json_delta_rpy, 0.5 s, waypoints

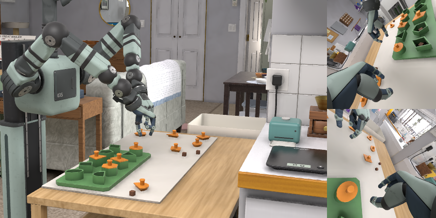R 548 -54 878, -1 1 -100, 65 76 0, 16, tips 13 19 105, 13 59 105, 6 37 62, -8 34 55. L 440 118 878, -1 0 -100, -90 45 0, 18, tips 12 -18 104, 13 -60 105, 5 -37 62, -9 -33 55. Base. Camera 1435 -1621 1305, -45 87 -18, 89 46 2

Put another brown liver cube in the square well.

{"right": {"position": {"x": 90.3, "y": 134.3, "z": -50.3}, "rotation": {"roll": -1.0, "pitch": -0.6, "yaw": -25.7}, "thumb": {"thumb_x": -0.1, "thumb_y": -0.6, "thumb_z": 0.0}, "index": {"index_x": -0.6, "index_y": 0.1, "index_z": -0.3}, "middle": {"middle_x": 0.0, "middle_y": -0.1, "middle_z": -0.3}, "ring": {"ring_x": 0.0, "ring_y": -0.1, "ring_z": -0.8}}, "left": {"position": {"x": 0.1, "y": 10.4, "z": 0.2}, "rotation": {"roll": 0.1, "pitch": -0.3, "yaw": 1.3}, "thumb": {"thumb_x": 0.1, "thumb_y": -0.1, "thumb_z": 0.0}, "index": {"index_x": -0.5, "index_y": 0.1, "index_z": -0.2}, "middle": {"middle_x": 0.0, "middle_y": 0.5, "middle_z": -0.2}, "ring": {"ring_x": 0.0, "ring_y": -0.1, "ring_z": -0.5}}, "base": {"forward": 0.0, "left": -0.1, "turn_left": 0.0}}
